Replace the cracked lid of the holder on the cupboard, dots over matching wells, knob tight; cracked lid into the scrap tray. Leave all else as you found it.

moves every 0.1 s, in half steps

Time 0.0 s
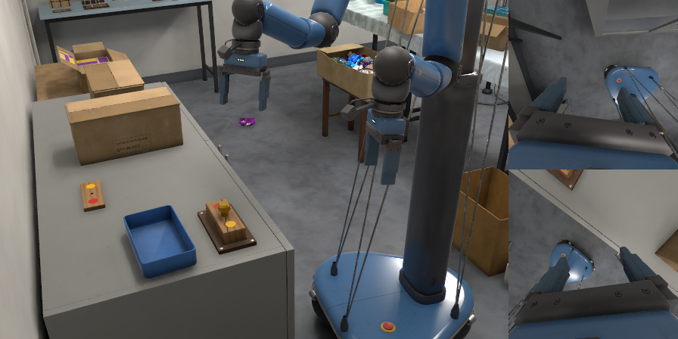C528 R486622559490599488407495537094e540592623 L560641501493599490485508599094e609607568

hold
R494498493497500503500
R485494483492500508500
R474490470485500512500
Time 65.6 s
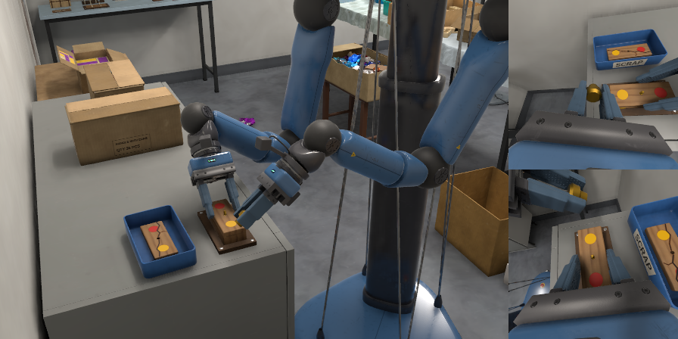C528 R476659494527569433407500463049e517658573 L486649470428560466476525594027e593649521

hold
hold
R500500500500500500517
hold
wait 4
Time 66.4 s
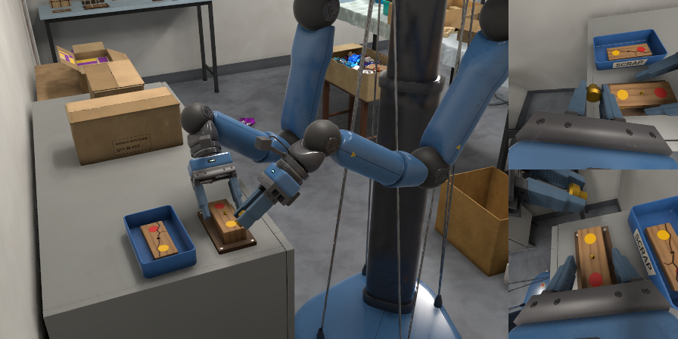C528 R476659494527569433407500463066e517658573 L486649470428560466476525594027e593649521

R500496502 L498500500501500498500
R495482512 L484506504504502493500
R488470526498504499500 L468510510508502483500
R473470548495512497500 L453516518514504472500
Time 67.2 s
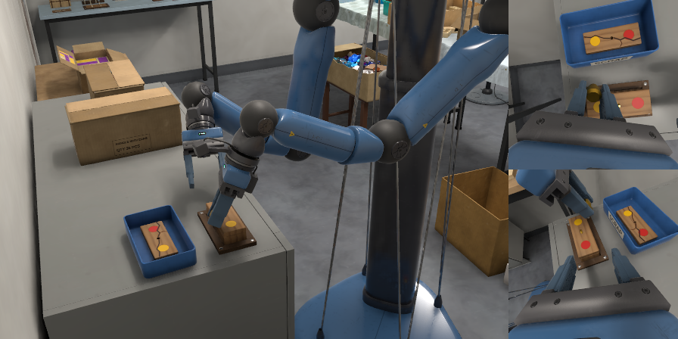C528 R465651516512561422401500484066e521659580 L471654481461591486491512599027e567628516

R478486569489524499500 L506496558521506445500
R486490549494518500500 L522492554518504450500
R491494531496512499500 L527492549514504457500
L521502534509502471500
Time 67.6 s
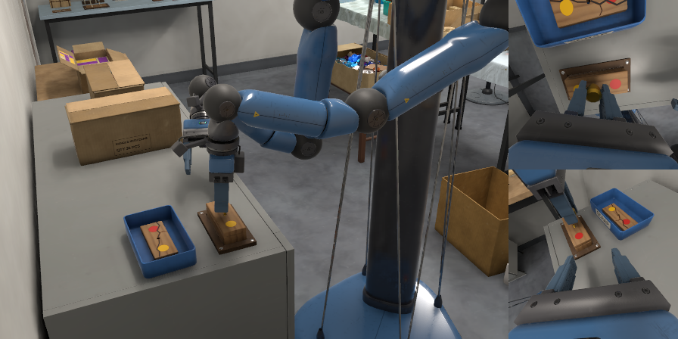C528 R463649526503557418400500496066e527659583 L475653491493600497497503600027e554610516

R499500504500502500500 L513510517504502484500
L505510505
L502504500502500500500
L500506500
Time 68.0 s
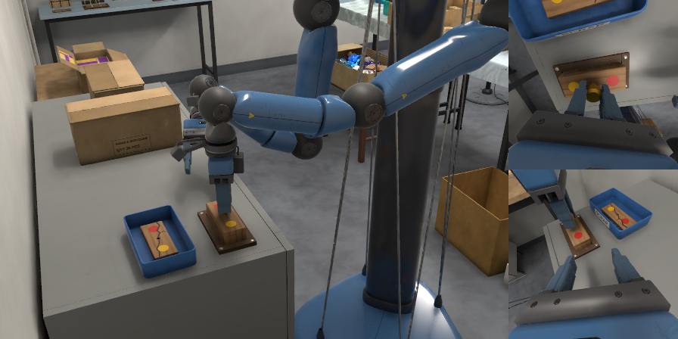C528 R462649526502557418400500497066e527659583 L476654493500600500498500600027e552607516

L500510500
L500512500
L502514500
hold
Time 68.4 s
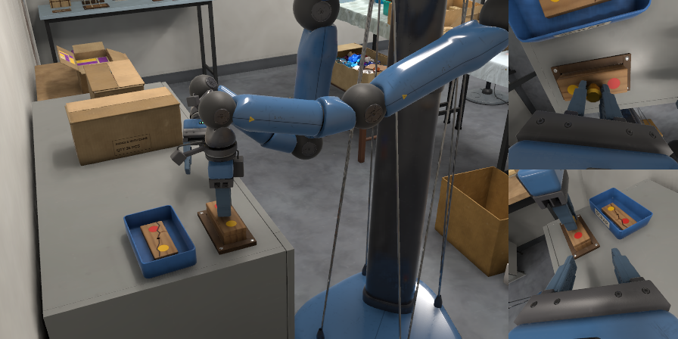C528 R462649526503557418400500497066e527659583 L476657493499600500498500600027e553607516

hold
L502504500500546500500
L502506500500592498500
L502504500500608498500
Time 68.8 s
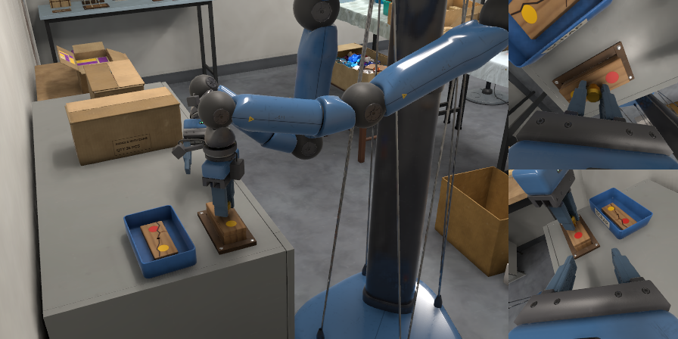C528 R462649526503557418400500497066e527659583 L476657493500600500531500595027e552607516

L502504500500608500500
L502504500500610500500
L502504500500610500500
L502504500500610500500
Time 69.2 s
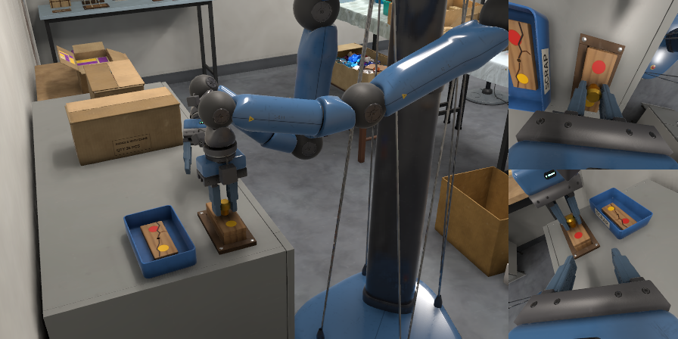C528 R462649526503557418400500497066e527659583 L476657493500600499594501533027e552607516

L502504500500610500500
L502504500500610500500
L502504500502610500500
L502504500501610498500
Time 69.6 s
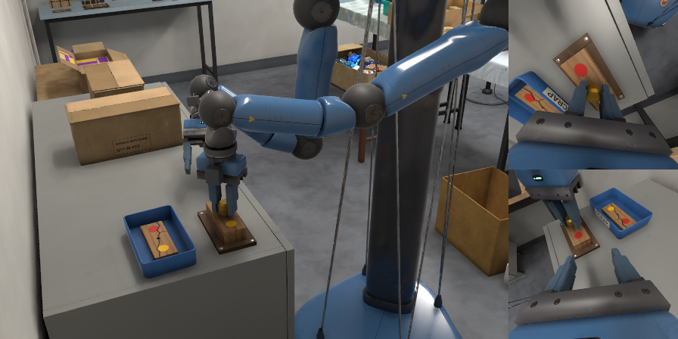C528 R462649526503557418400500497066e527659583 L476657493500600499588500453027e552607516

L502504500500608500500
L502504500500610500500
L502504500500610498500
L502504500500610498500
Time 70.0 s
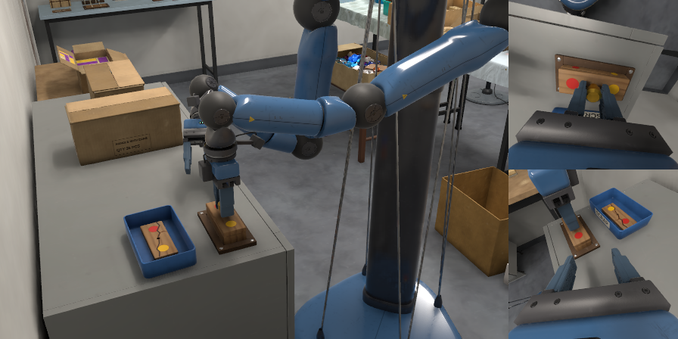C528 R462649526503557418400500497066e527659583 L476657493500600500526500404027e552607516

L502504500500610500500
L502504501500610500500
L500504502500610498500
L500504502500610498500
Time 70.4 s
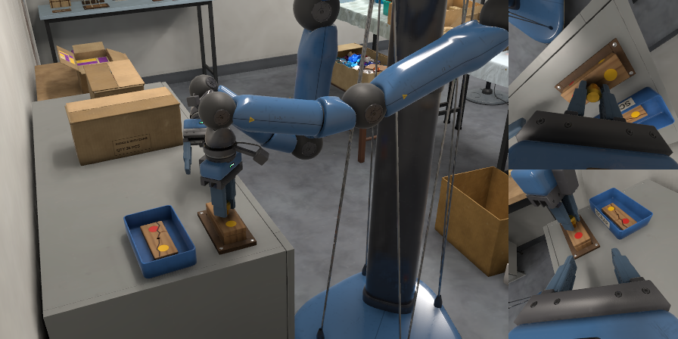C528 R462649526503557418400500497066e527659583 L476657493500600500447500415027e552607516

L502504501500610500500
L502504501498610500500
L502504501498610499500
L500504502500610498500
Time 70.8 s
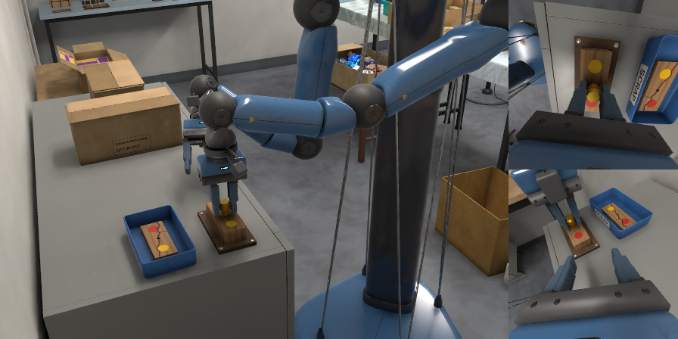C528 R462649526503557418400500497066e527659583 L476657493499600500402499481027e553608516

L500504502500610498500
L502504501500610500500
L502504501500610500500
L502504501498610499500
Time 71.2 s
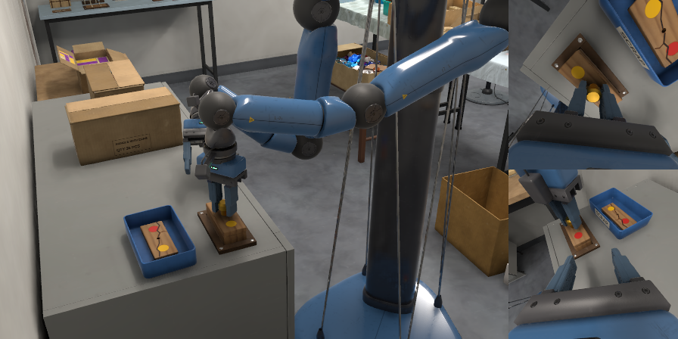C528 R462649526503557418400500497066e527659583 L476657493500600500419500559027e552607516

L502504501500602500500
L502504501500564500500
hold
hold
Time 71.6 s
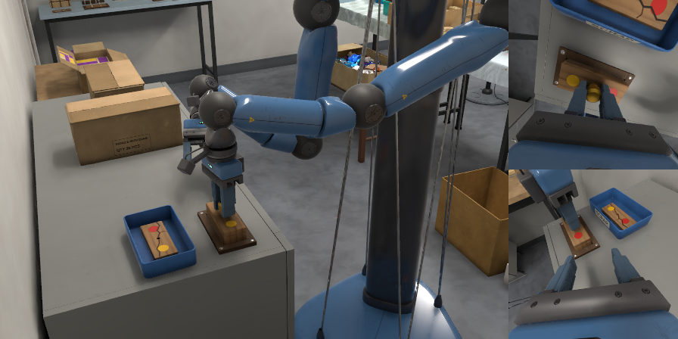C528 R462649526503557418400500497066e527659583 L476657493499600500447500585027e553607516

L502504501500502498500
hold
hold
L500498500500500500500
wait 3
L502502501500500500510
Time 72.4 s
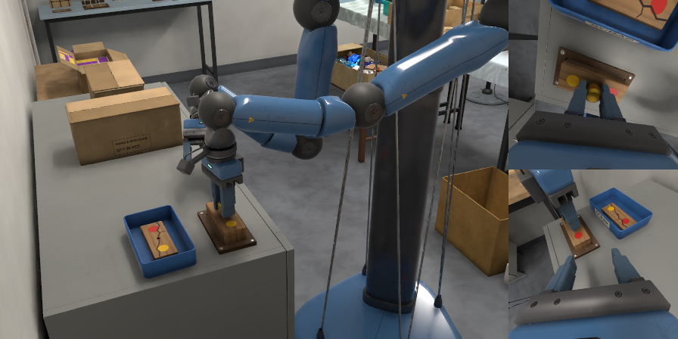C528 R462649526503557418400500497066e527659583 L476657493500600500448500585027e552607516

L502504501500498500508
hold
L502504501500490500500
L502502500500454500500
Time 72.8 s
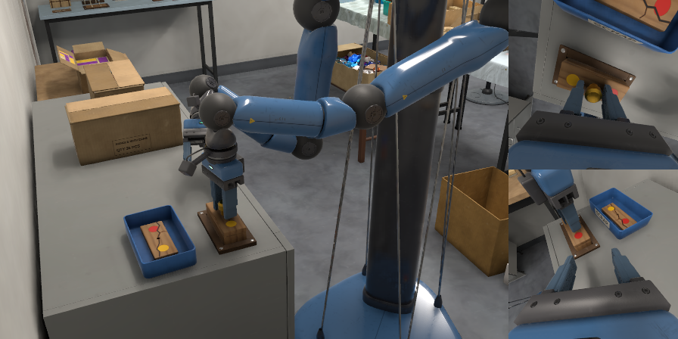C528 R462649526503557418400500497066e527659583 L476657493499600500441500581035e553608516

L500500500500418500500
L500500500500400500500
L500500500500396500500
L500498500500396500500
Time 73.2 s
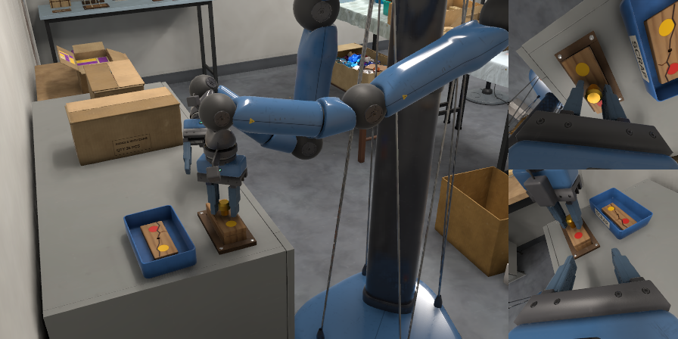C528 R462649526503557418400500497066e527659583 L476658493500600500402500519035e553608516

L500498500500396500500
L500498500500396500500
L500500500500396500500
L500500500500396500500
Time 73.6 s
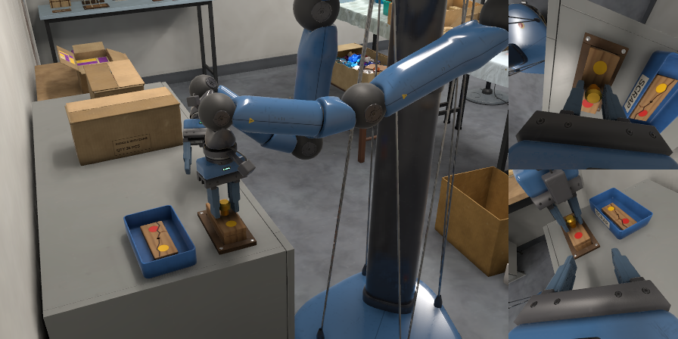C528 R462649526503557418400500497066e527659583 L476658493500600500418500443035e552607516

L500500502500398500500
L500500502500396500500
L502500500500396502500
L502498500500396502500
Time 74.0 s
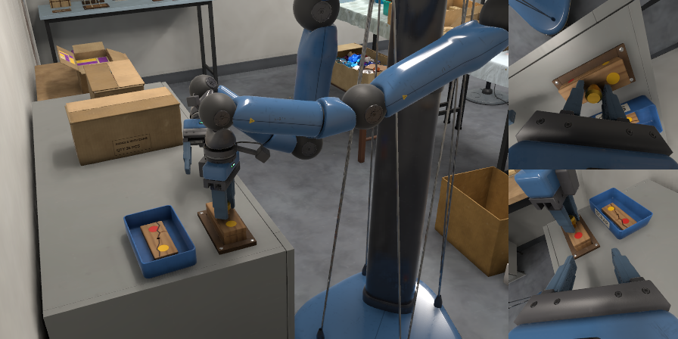C528 R462649526503557418400500497066e527659583 L476658493500600500472500404035e553608516

L500500500500396500500
L500500500500396500500
L500498500500396500500
L500498500500396500500
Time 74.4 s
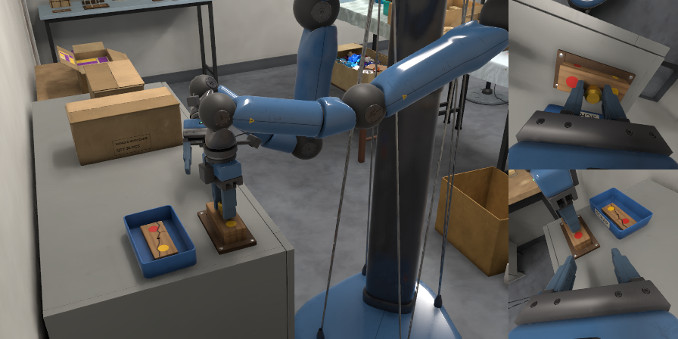C528 R462649526503557418400500497066e527659583 L476657493500600499557500418035e553608517

L500500500500396500500
L500500500500396502500
L500498500500396502500
L502500500500396500500
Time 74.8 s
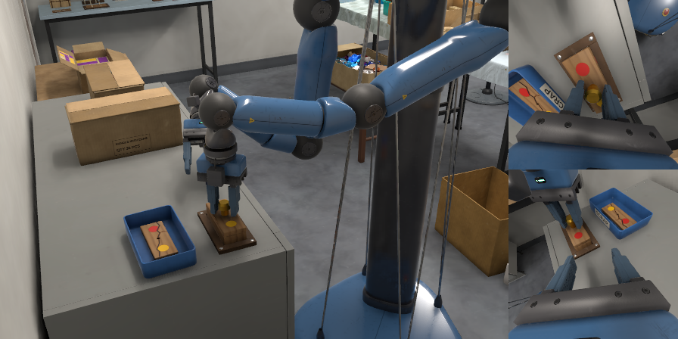C528 R462649526503557418400500497066e527659583 L476657493500600499596500473035e553608517

L502500500500396500500
L500500500500396502500
L500500500500396502500
L500500500500396500500
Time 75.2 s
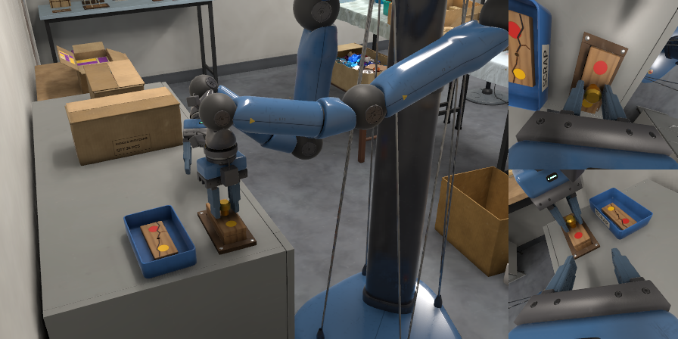C528 R462649526503557418400500497066e527659583 L476658493500600499582501558035e553608516

L500498500500404500480
L500498502500438500500
L500500502500484500500
L500500500500540500500
